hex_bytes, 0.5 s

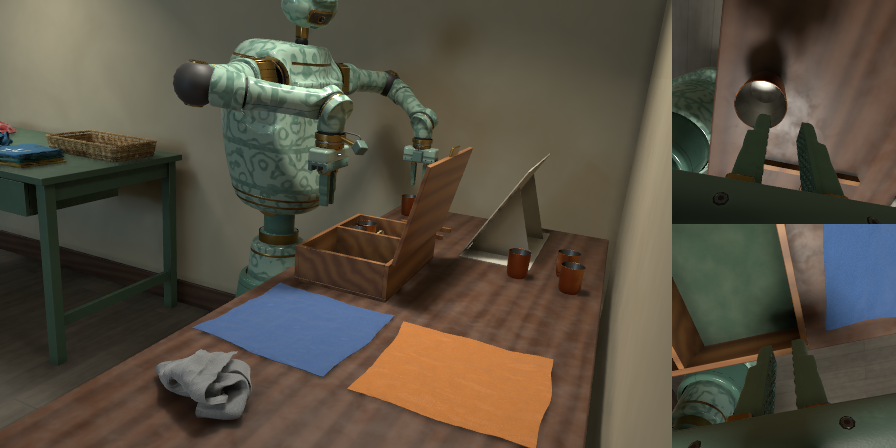R -1 312 1281, 0 100 2, -44 2 -90, 16. L 310 396 1956, 0 100 0, 90 0 -43, 25. Base. Camera 516, 2 28 96, 100 -7 0

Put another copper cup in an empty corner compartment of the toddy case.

800800800800800800DB47F763F8C87E97F47E3C60800800800
